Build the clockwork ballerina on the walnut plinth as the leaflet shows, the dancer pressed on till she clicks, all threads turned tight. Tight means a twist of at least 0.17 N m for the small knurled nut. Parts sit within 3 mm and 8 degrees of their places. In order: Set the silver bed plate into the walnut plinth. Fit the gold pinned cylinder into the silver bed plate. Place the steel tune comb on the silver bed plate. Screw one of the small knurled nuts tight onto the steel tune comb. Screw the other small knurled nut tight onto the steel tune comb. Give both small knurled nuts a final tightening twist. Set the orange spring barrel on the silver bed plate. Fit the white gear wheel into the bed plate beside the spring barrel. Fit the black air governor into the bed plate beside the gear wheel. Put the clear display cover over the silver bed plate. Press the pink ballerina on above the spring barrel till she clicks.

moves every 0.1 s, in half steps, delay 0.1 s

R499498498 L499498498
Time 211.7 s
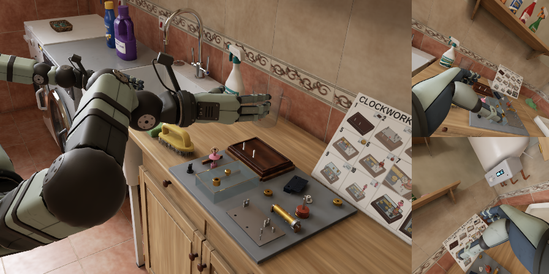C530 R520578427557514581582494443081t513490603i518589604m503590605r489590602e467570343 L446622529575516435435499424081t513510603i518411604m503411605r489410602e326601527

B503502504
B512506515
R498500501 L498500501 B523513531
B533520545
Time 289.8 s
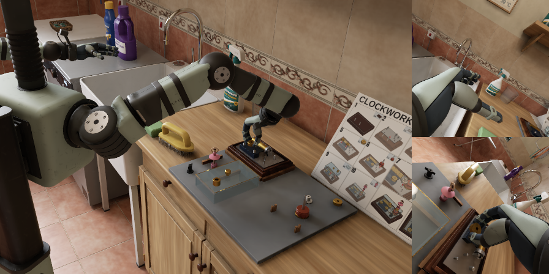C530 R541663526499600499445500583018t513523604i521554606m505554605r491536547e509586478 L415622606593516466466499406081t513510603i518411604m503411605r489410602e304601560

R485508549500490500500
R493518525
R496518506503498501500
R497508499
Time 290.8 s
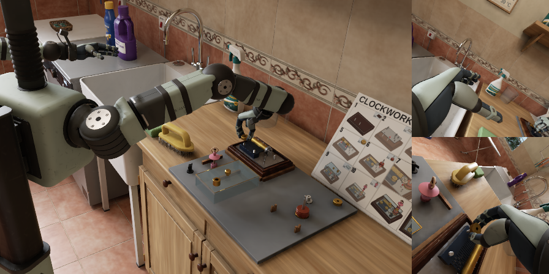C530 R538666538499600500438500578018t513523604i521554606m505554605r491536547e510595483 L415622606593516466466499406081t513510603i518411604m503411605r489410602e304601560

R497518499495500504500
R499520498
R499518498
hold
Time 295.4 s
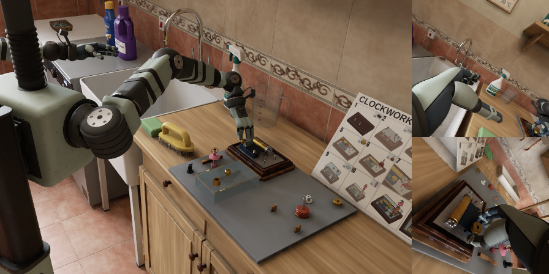C530 R538671538500600499544499410031t513518604i520562605m505562605r491534553e475595518 L415622606593515466466499406081t513510603i518411604m503411605r489410602e304601560

R498498494500396500500
R498500496502396499500
R501500497503396501500
R503500497501398502500
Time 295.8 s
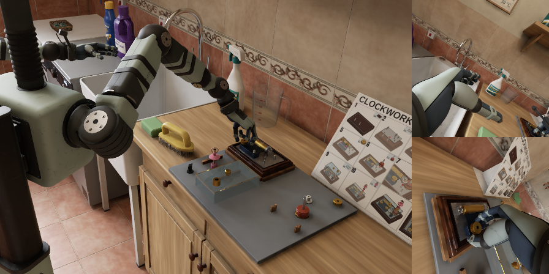C530 R538671538500600499594499465030t513518604i520561605m505561605r491533555e468578513 L415622606593515466466499406081t513510603i518411604m503411605r489410602e304601560

R503500497500396500500
R501498497502396499500
R501498497502396499500
R501498497500396500500
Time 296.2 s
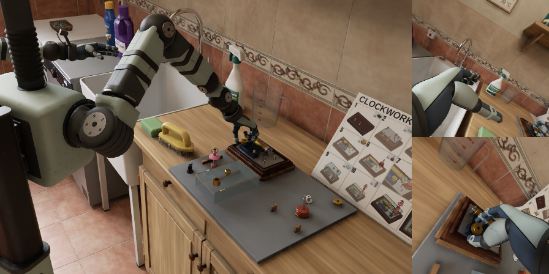C530 R538671538500600499592501539030t513518604i520561605m505561605r491534555e473570505 L415622606593515466466499406081t513510603i518411604m503411605r489410602e304601560

R503500497501396502500
R503500497501396502500
R503500497500394500500
R503498497500394500500
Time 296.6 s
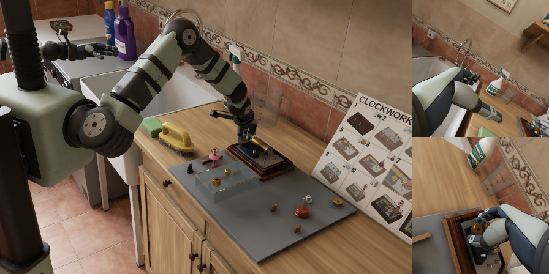C530 R537671538499600499540501592030t513518604i520561605m505561605r491534555e489572494 L415622606593515466466499406081t513510603i518411604m503411605r489410602e304601560

R501500497501396502500
R498500496501398502500
R500502496500404500500e567600468
R504500494499436498500
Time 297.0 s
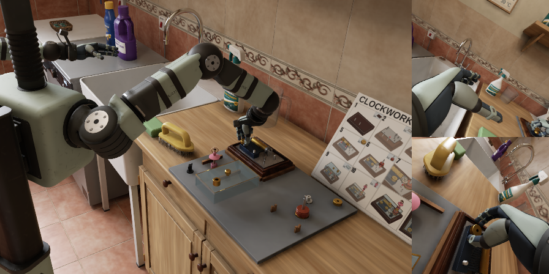C530 R537671538499600499464500593030t513518604i520561605m505561605r491534555e504586488 L415622606593516467466499406081t513510603i518411604m503411605r489410602e304601560

hold
hold
hold
hold
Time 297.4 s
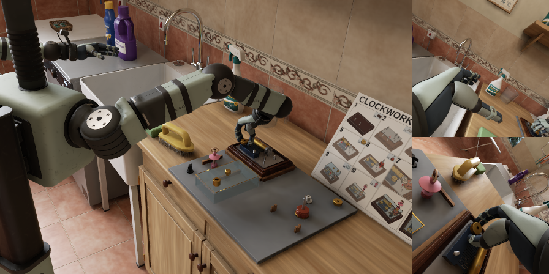C530 R538671538500600499439501580030t513518604i520561605m505561605r491534555e509595484 L416622606593516466466499406081t513510603i518411604m503411605r489410602e304601560

hold
hold
hold
R497498497t500501500i500499500
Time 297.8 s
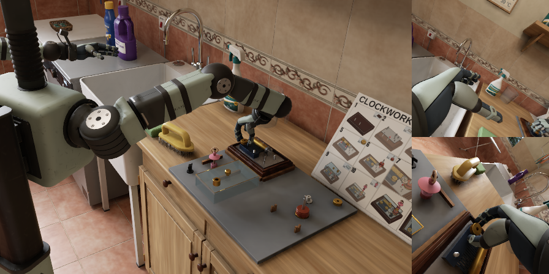C530 R538671538500600499440501580030t513518604i520561605m505561605r491534555e509595484 L416622606593516466466499406081t513510603i518411604m503411605r489410602e304601560

Rt500504500i500495500m500496500
Rt500505500
Ri500495500m500496500
Rt500504500i500495500m500496500
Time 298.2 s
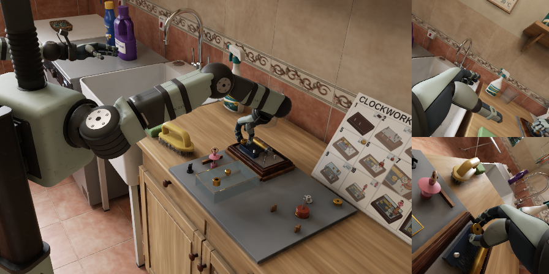C530 R538671538500600499440501580024t513521604i520557605m505558605r491534555e509595484 L415622606593516466466499406081t513510603i518411604m503411605r489410602e304601560

Rt500499500i500495500m500496500
Ri500499500m500496500
Rt500503499i500498499m501500500
Rt500510498i500496499m500498499r500500499
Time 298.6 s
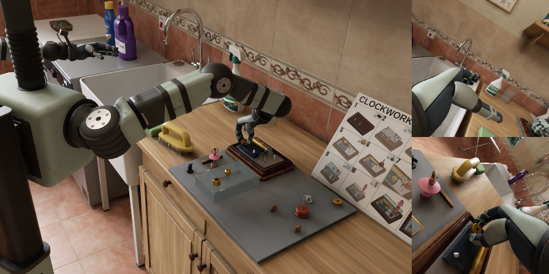C530 R538671538500600499440501580021t513521605i520554606m505555605r491534555e509594484 L415622606593515466466499406081t513510603i518411604m503411605r489410602e304601560

Rt501513497i499495498m500497498r500500497
hold
Ri499494498m500496498
Rr500500498
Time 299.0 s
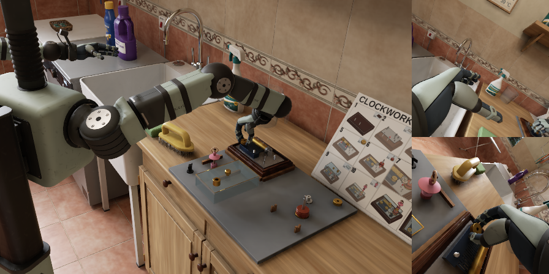C530 R538671538500600499440501580019t513523604i520554605m505555605r491534553e509595484 L416622606593516466466499406081t513510603i518411604m503411605r489410602e304601560

Ri499493498m500495498r500500498
R497498499500502500500t500511497r500500498
R496498500501530502500t500512497r500500498
R497498499501566502500r500501498
R497498499500592500500t501513497r500501498e450414514
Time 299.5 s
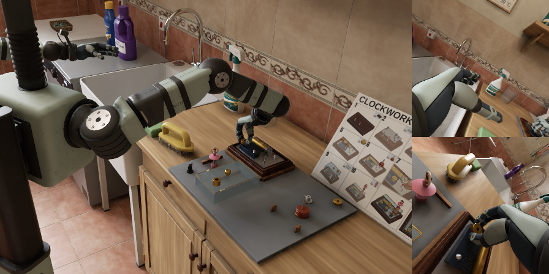C530 R538671538499600499453500588018t512523604i520553605m505554604r491534550e508592485 L416622606593516466466499406081t513510603i518411604m503411605r489410602e304601560

R497498499500602500500t503514496i499493498m500495498r500501498
R498498496500604500500t503515496
R499498498500604500500m500494498r500501499
R499498498499604498500t504514496r500501499
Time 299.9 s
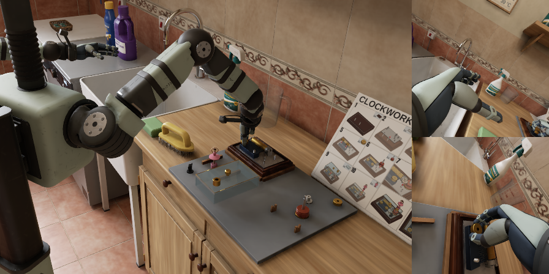C530 R538671538498600500525501597018t511524604i520553605m505555605r491535548e496575488 L415622606593516466466499406081t513510603i518411604m503411605r489410602e304601560

R497498499497604499500
R497500499498604501500
R497500499500604500500
R497500499500606500500
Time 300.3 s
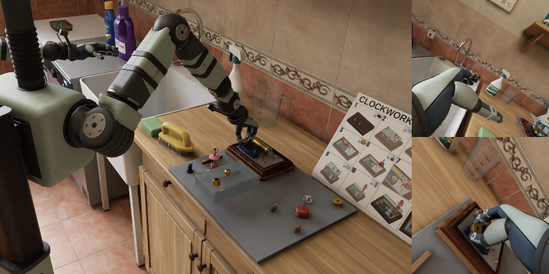C530 R538671537499600499585501553018t512524604i520554605m505555605r491536547e481568497 L415622606593515466466499406081t513510603i518411604m503411605r489410602e304601560

R499500498500606500500
R499500498500606500500
R499500498498606501500
R499500498498606501500
